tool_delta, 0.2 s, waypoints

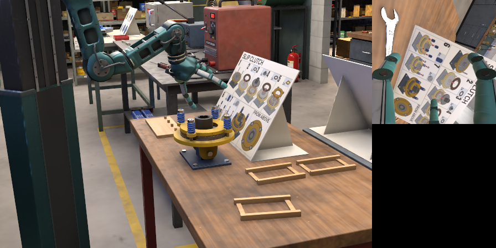R 64 364 1620, 69 65 31, 66 -75 9, 148, tips 0 -84 153, 73 42 153, -73 42 153. Base. Camera 529, -1 29 96, 100 4 0

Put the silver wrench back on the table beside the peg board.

R498490490493502529500t500500500i500500500m500500500 B500500500
